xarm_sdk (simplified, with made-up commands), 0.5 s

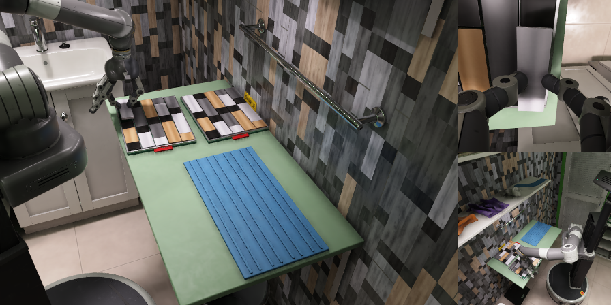R 485 285 59, -7 3 -100, -90 44 8, 17, tips 0 -21 176, 30 108 170, 0 19 178, -30 94 176. Base. Camera -162 -827 818, 58 53 -62, 70 -72 3
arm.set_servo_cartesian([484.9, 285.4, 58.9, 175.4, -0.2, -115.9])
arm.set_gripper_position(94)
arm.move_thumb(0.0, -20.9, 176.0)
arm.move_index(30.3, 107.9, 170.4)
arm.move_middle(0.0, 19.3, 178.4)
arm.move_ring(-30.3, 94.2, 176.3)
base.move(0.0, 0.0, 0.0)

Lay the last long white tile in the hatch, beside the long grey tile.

arm.set_servo_cartesian([482.6, 293.4, 57.8, 174.9, 0.1, -116.0])
arm.set_gripper_position(11)
arm.move_thumb(0.0, -8.9, 171.2)
arm.move_index(30.3, 108.1, 170.3)
arm.move_middle(0.0, 0.4, 170.5)
arm.move_ring(-30.3, 94.0, 176.3)
